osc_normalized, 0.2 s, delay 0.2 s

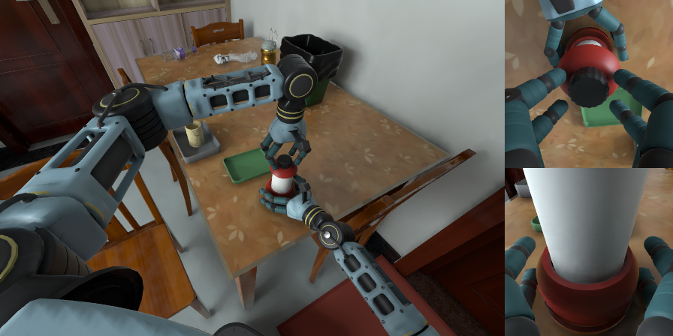R 526 138 33, 50 83 -24, 85 -52 0, 104, tips 19 -59 131, 19 61 130, -19 59 131, -19 -63 131. L 527 138 162, 0 -1 -100, -67 74 -1, 45, tips 18 31 131, 19 -30 131, -19 -30 131, -19 31 131. Base. Head 26 48. Camera 125 35 578, 60 29 -74, 44 -90 0

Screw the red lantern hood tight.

[-0.007, 0.003, 0.000, 0.000, 0.000, 0.000, -0.79, 0.000, 0.000, 0.000, 0.000, -0.008, 0.001, 0.000, 0.000, 0.000, 0.000, 0.000, 0.000, 0.000, 0.000, 0.000, 0.000, 0.000, 0.000, 0.26, 0.000, 0.000, 0.000, 0.000, 0.000, 0.000, 0.000, 0.000, 0.000, 0.000, 0.000, 0.000, 0.000, 0.000, 0.000, 0.000, 0.000]
